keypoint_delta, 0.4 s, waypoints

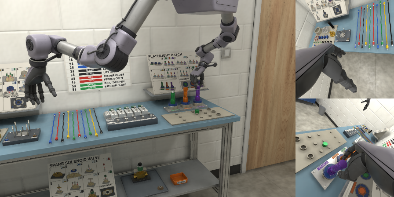R 337 394 1633, -1 100 1, -80 0 -59, 22, tips 15 21 124, 23 72 125, 5 43 74, -11 40 66, -27 38 59. L -431 262 963, 32 93 -19, 78 -37 -51, 96, tips 15 12 123, 26 -105 124, 5 -106 125, -16 -106 122, -40 -102 103. Base. Camera 1402, -1 28 96, 100 3 0

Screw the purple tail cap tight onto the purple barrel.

R497499497472500514533501481t500500500i500499500m500500500r500500500l500500499 L500500500500500500500500500 B500500500
